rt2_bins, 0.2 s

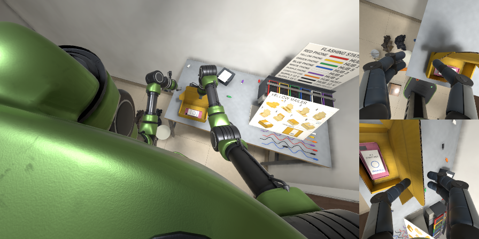R 600 151 1061, 48 13 -87, 84 23 49, 34, tips 0 -26 145, 12 25 146, -12 25 146. L 505 338 1055, 33 16 -93, 42 -91 0, 55, tips 0 37 145, 12 -36 147, -12 -35 146. Base. Head 30 69. Camera 82 32 1815, 31 18 -93, 50 -86 0

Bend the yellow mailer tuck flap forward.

0 128 128 128 128 128 128 202 128 131 128 128 124 128 128 124 128 128 128 128 128 128 128 145 128 128 128 128 128 128 128 128 128 128 128 128 128 128
